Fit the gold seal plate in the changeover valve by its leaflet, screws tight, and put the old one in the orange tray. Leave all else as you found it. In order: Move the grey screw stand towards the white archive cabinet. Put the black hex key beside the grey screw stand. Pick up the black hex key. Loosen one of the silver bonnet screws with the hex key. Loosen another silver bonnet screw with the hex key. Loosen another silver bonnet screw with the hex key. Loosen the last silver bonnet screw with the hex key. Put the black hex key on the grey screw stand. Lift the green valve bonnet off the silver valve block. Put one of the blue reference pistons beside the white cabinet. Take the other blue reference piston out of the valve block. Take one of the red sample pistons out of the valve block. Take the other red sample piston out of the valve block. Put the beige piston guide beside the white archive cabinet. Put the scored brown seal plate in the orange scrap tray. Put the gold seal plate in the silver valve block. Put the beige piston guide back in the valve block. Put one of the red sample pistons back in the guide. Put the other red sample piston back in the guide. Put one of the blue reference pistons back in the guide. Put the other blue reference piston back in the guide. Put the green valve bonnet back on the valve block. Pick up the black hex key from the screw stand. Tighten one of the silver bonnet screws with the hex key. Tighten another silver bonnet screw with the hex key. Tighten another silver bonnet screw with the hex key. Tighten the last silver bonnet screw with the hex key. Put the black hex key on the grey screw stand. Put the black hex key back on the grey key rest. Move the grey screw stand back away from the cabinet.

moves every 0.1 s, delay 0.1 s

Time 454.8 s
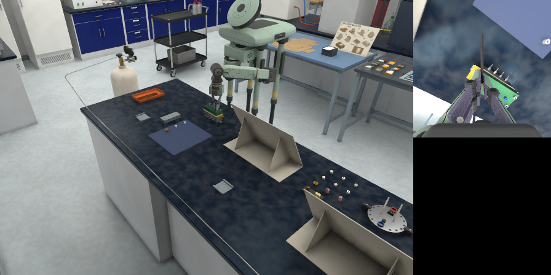C534 R516731675500600500406500535004e601688702

hold
hold
hold
hold
R500494500
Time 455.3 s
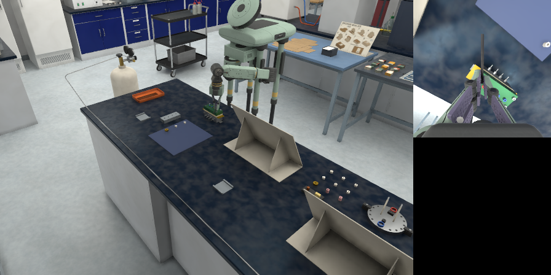C534 R517731675500600500403500524004e601688702

R500488500
R500481501500498500500
R501477504500494500500
R503468512500489500500
R505462522500485500500
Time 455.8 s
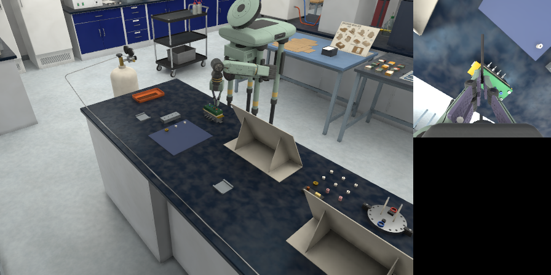C534 R517722676500600500402500518004e600684703

R507468531500483500500
R508479535501484500500
R507492530501489500500e511487517
R505501521501494499500
R502503511
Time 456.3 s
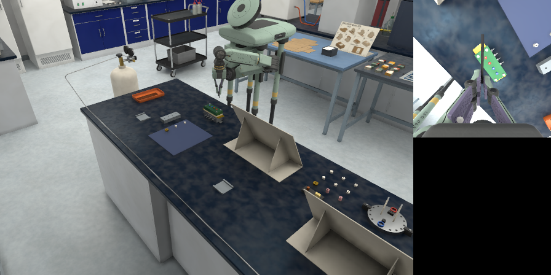C534 R521711692500600500400500493004e605673713

hold
hold
hold
Re501506497
Re499516489
